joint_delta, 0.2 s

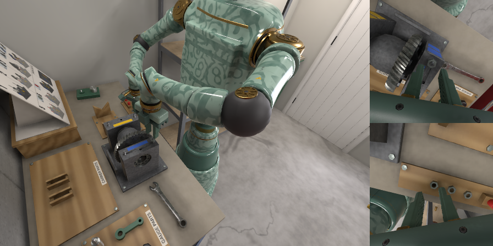R joints 34 49 -68 116 78 -101 -116, 317 -215 877, 0 0 -100, 49 -87 0, 27. L joints 90 27 -104 110 110 -91 128, 386 85 1024, -1 0 -100, -29 96 0, 27. Torso joints 444. Base. Camera 588 489 1501, -48 -55 -68, -81 57 11

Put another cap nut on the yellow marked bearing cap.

R476499497468456547453500 L500500500500500500500500 B500500500
